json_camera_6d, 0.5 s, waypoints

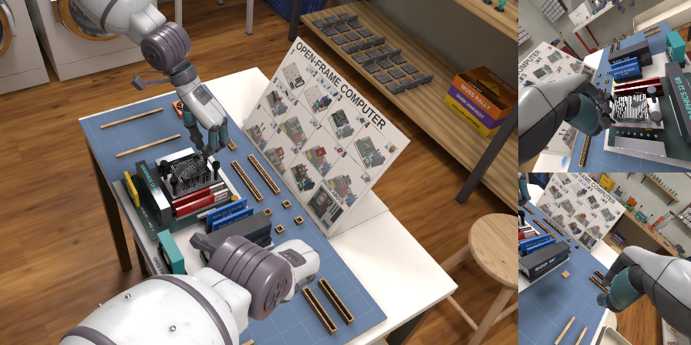R 39 207 817, -8 66 75, 73 -47 49, 8, tips 21 38 153, 23 79 155, 8 55 93. L -132 -65 1144, -9 65 75, -86 -44 28, 5, tips 22 -46 153, 34 -72 154, 8 -70 153. Camera 926, 8 -66 -75
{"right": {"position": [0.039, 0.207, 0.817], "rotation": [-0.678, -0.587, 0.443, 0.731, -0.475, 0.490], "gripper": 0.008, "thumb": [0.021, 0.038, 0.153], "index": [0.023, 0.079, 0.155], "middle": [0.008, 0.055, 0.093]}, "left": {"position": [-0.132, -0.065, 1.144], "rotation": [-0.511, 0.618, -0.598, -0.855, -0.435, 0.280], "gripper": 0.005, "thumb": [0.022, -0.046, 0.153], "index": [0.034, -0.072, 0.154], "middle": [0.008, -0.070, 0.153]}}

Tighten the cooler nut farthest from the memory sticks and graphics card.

{"right": {"position": [0.039, 0.207, 0.817], "rotation": [-0.678, -0.587, 0.443, 0.731, -0.474, 0.490], "gripper": 0.008, "thumb": [0.021, 0.038, 0.153], "index": [0.023, 0.079, 0.155], "middle": [0.008, 0.055, 0.093]}, "left": {"position": [-0.132, -0.065, 1.143], "rotation": [-0.808, 0.397, -0.435, -0.583, -0.641, 0.499], "gripper": 0.000, "thumb": [0.025, -0.073, 0.141], "index": [0.032, -0.060, 0.149], "middle": [0.008, -0.060, 0.148]}}
